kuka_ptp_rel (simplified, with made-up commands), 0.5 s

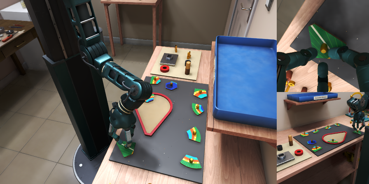R joints 0 1 87 -35 -110 -42, 363 -82 59, 15 -15 -98, 76 65 1, 21, tips 0 -19 152, 17 10 152, -16 9 152. Torso joints 836. Base. Camera 763 -339 723, -57 49 -66, 69 72 -6

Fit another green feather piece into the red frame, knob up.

PTP_REL {A1 0.03, A2 0.56, A3 -4.82, A4 0.76, A5 3.54, A6 2.50}
GRIP(12.4)
SET_thumb({thumb_x 0.0, thumb_y 3.2, thumb_z -0.5})
SET_index({index_x -3.2, index_y -1.6, index_z 0.2})
SET_middle({middle_x 4.3, middle_y -3.5, middle_z -0.1})
